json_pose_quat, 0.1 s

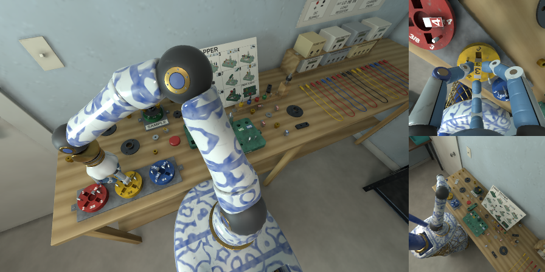R 340 328 82, -1 -2 -100, 26 -97 2, 24, tips 0 -12 147, 13 8 146, -28 16 146. Base. Head -22 55. Camera 7 124 676, 53 -21 -82, -37 -93 0
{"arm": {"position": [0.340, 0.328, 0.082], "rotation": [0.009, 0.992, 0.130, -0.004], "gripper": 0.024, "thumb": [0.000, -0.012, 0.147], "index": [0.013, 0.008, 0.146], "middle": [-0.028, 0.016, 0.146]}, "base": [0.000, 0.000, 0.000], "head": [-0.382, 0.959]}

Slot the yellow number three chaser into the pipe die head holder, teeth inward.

{"arm": {"position": [0.344, 0.326, 0.075], "rotation": [-0.006, 0.988, 0.151, -0.030], "gripper": 0.009, "thumb": [0.000, -0.008, 0.145], "index": [0.008, 0.003, 0.143], "middle": [-0.029, 0.016, 0.146]}}
